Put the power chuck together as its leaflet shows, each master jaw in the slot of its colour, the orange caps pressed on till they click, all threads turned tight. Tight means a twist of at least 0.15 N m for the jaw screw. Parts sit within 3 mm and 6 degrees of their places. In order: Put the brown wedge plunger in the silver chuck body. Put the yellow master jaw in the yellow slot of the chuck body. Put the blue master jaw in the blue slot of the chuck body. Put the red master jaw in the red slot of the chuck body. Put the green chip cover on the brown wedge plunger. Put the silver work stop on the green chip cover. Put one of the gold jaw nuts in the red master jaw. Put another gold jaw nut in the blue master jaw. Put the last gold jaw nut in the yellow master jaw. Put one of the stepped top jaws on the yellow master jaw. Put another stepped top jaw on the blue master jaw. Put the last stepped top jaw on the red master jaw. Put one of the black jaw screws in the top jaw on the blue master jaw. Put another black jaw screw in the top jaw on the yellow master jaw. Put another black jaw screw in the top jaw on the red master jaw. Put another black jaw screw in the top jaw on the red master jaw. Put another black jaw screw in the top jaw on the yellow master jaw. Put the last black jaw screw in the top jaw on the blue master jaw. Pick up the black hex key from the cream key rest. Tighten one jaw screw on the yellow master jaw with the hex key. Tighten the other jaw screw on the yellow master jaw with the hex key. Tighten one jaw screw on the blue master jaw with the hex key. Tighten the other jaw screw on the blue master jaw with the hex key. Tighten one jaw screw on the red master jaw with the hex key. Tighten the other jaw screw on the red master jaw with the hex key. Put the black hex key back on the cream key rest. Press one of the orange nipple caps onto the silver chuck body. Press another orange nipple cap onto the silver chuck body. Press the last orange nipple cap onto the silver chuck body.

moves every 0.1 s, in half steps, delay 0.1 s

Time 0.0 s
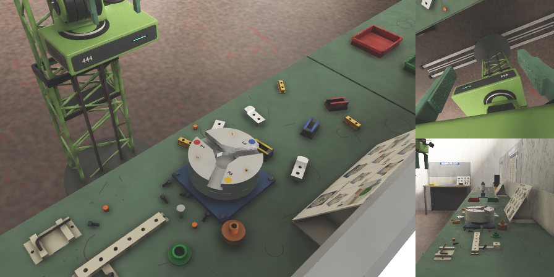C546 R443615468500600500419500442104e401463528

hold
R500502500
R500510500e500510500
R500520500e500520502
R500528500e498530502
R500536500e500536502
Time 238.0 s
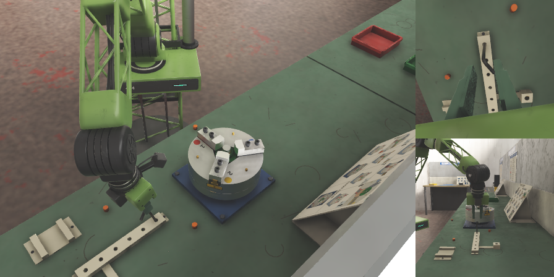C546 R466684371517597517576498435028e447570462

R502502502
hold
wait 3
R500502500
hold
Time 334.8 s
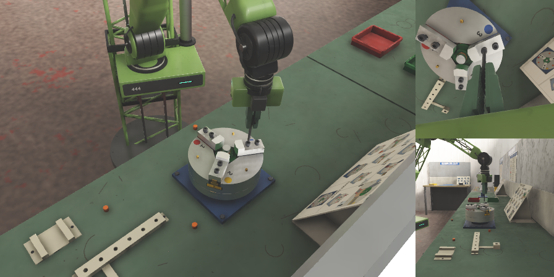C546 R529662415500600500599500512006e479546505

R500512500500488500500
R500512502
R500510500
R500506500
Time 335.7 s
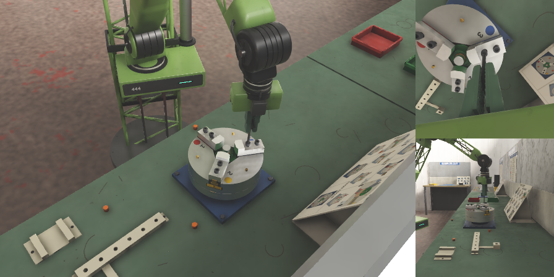C546 R529665415500600500600500505006e480547504

R498500502500584500500
R498500502500584500500
R498500502500582500500
R498500502500582500500
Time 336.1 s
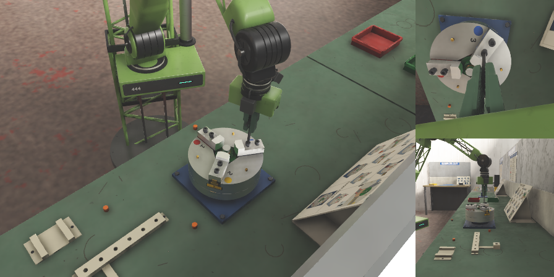C546 R529665415500600500584500446006e479547504

R500500502500584500500
R500500502500584500500
R500500502500582500500
R500500502500582500500
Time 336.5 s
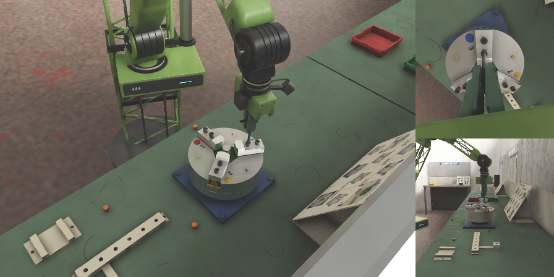C546 R528665416500600500537500407006e479547504

R500500502500584500500
R502500502500584500500
R501500504500584500500
R502500502500584500500
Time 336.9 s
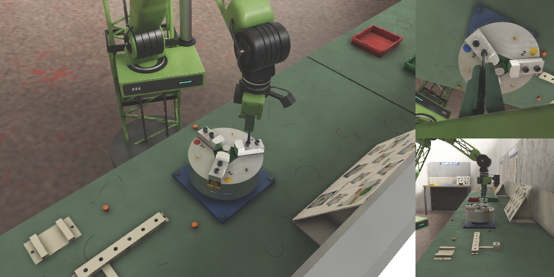C546 R528665416499600500476500403006e479547505

R502500502500582498500
R502500502500582498500
R502500502500584500500
R504500501500584500500
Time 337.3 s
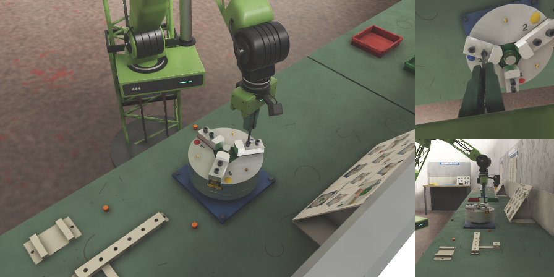C546 R529665417500600500424501435006e479546505

R504500501500584500500
R504500501500584500500
R502500500500582500500
R502500500500582500500
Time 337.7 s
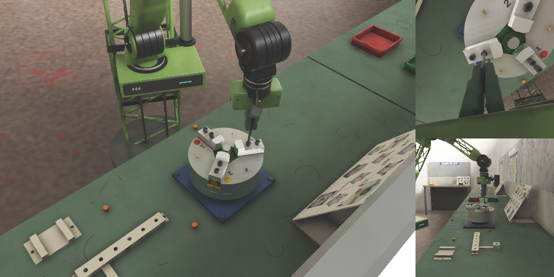C546 R530665417500600500400500492006e479546505

R502500498500584500500
R502500498500584500500
R502500498500584500500
R502500498498584500500
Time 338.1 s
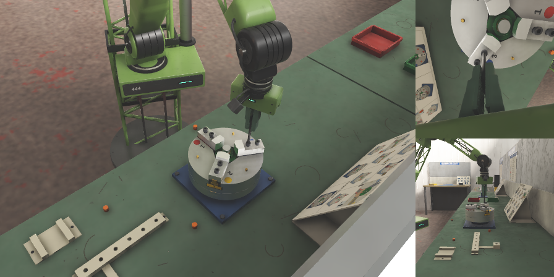C546 R530665417500600500414500551006e480547505

R503500496498582500500
R503500496500582500500
R501500496500584500500
R501500496500584500500
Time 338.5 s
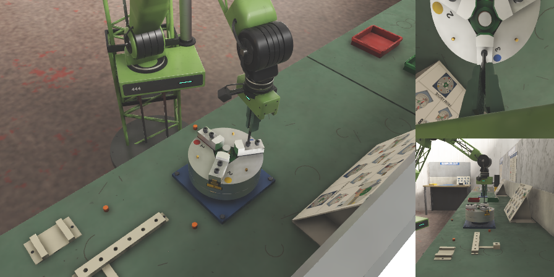C546 R530665416500600500460500592006e480547505

R501500496498584500500
R501500496500584500500
R500500498500582500500
R498500498500582500500
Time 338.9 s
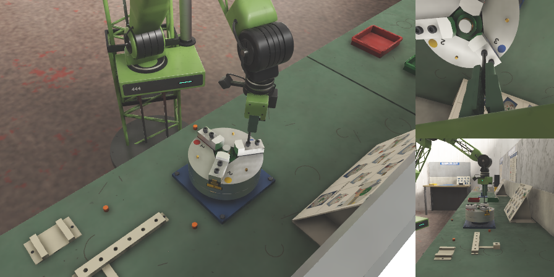C546 R530665415500600500521500598006e480547504

R498500498498584500500
R498500498498584500500
R498498498500556500500
R500494500500516500500
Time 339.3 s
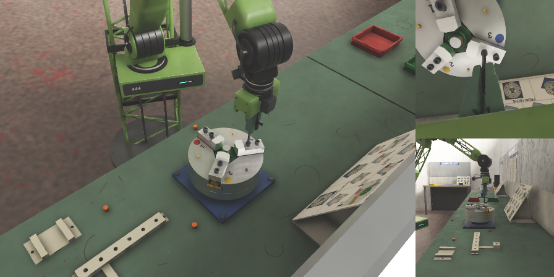C546 R530665415500600499573500569006e480547504

R500488500500494500500
R500484500
R500490500500478500500
R502496502500446500500
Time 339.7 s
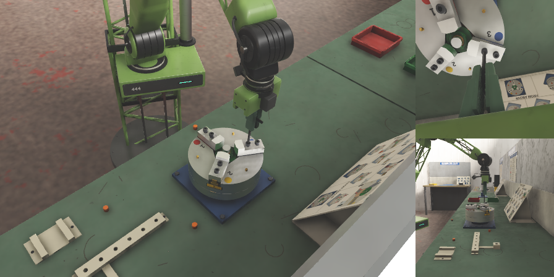C546 R530663415500600500571500570006e480547505

R502498502500426500500
R502500502500420500500
R502500502500418500500
R501500504500418500500
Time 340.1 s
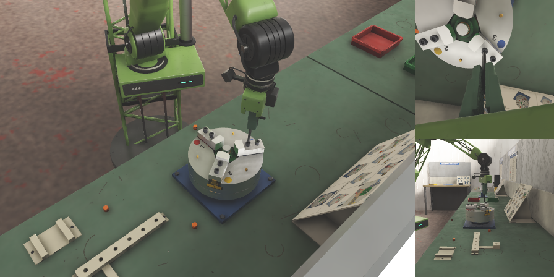C546 R530662415500600500525500597006e480546505

R499500504500420500500
R500500502500420500500
R500500502500420500500
R500500502500418500500
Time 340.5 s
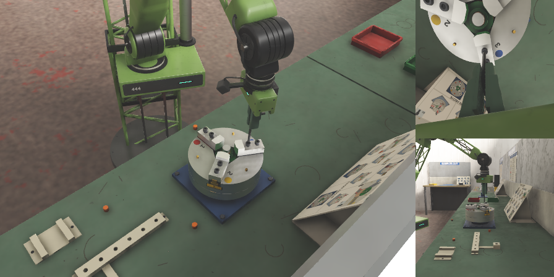C546 R530662416500600500466500594006e479546506

R497498504500418500500
R498500502500418500500
R498500502500420500500
R498500502500420500500
